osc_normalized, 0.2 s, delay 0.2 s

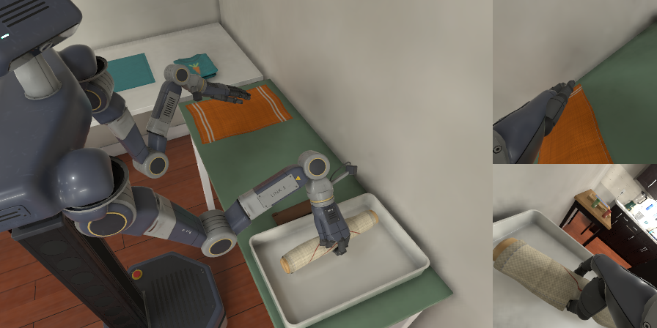R 567 -304 870, 0 0 -100, 2 -100 0, 31, tips 12 19 124, 20 64 126, 10 65 126, -10 43 56, -22 42 51. L 470 303 927, 14 0 -99, -99 -3 -14, 29, tips 55 -104 74, 27 -143 97, 5 -153 102, -17 -145 97, -40 -123 85. Base. Camera 221 -670 1681, 21 66 -72, 93 -36 -6

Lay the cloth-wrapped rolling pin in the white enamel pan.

[0.001, -0.004, -0.117, 0.000, 0.000, 0.000, 0.67, 0.000, 0.000, 0.000, 0.000, 0.000, 0.000, 0.000, 0.000, 0.000, 0.000, 0.000, 0.000, 0.000, 0.000, 0.000, 0.000, 0.000, 0.000, 0.000, 0.000, 0.000, 0.39, 0.000, 0.000, 0.000, 0.000, 0.000, 0.000, 0.000, 0.000, 0.000, 0.000, 0.000, 0.000, 0.000, 0.000, 0.000, 0.000, 0.000, 0.000]
